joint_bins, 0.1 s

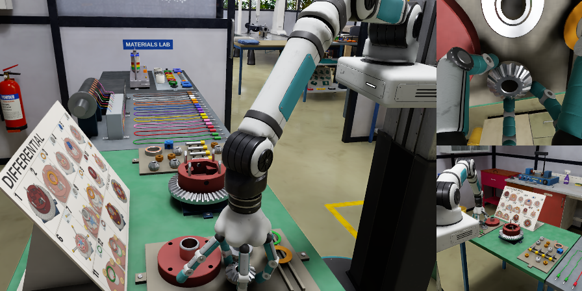R joints -44 73 62 0 44 -78, 540 459 24, 0 0 -100, -52 85 0, 57, tips 0 -36 147, 113 -37 129, 22 30 147, -22 30 147, -113 -36 129. Torso joints 813. Base. Camera 639 1008 513, -8 -92 -37, -100 8 2

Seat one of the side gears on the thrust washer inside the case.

128 128 128 128 128 128 65 128 133 126 126 129 131 126 125 127 131 124 127 131 130 131 128 128 128 128
